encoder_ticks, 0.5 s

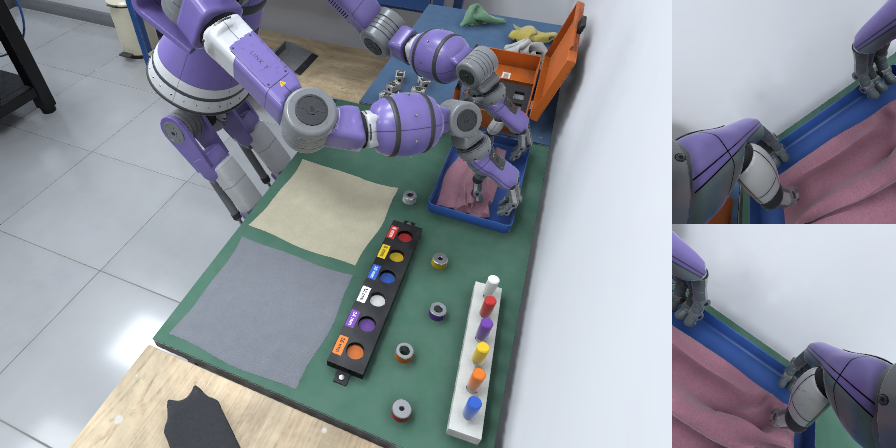R joints 83 20 -66 64 32 -59 47, 672 -98 28, 1 0 -100, 100 0 1, 32, tips 15 24 124, 21 70 125, 4 72 125, -12 72 122. L joints 70 9 -37 66 13 -66 31, 667 86 27, 2 0 -100, -100 0 -2, 38, tips 15 -21 124, 21 -73 126, 4 -74 125, -13 -75 122. Torso joints 437. Base. Camera 649 -899 731, -27 63 -73, 92 39 0
2996,2274,1299,2778,2409,1381,2579,32,15,24,124,21,70,125,4,72,125,-12,72,122,2847,2153,1627,2794,2191,1294,2403,38,15,-21,124,21,-73,126,4,-74,125,-13,-75,122,437,0,0,2048

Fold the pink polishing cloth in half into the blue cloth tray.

2992,2261,1298,2750,2408,1394,2571,33,15,23,124,21,71,125,4,71,125,-12,72,122,2846,2147,1627,2768,2191,1314,2400,39,15,-19,124,21,-74,126,4,-74,125,-13,-75,122,437,0,0,2048
